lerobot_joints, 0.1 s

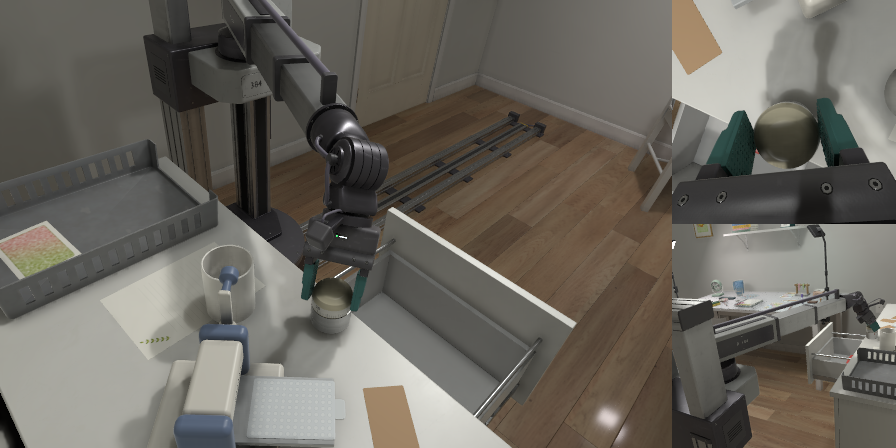R joints 24 189 175 -19 -64 37, 800 -384 298, 29 -44 -85, -83 -55 0, 58. Torso joints 581. Camera 1090 -710 778, -52 57 -63, 69 72 8
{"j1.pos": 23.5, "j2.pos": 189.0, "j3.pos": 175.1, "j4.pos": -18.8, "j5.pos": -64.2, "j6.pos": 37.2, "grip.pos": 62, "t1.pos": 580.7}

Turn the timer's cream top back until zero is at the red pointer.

{"j1.pos": 22.8, "j2.pos": 193.8, "j3.pos": 180.0, "j4.pos": -22.2, "j5.pos": -67.0, "j6.pos": 45.4, "grip.pos": 56, "t1.pos": 578.9}
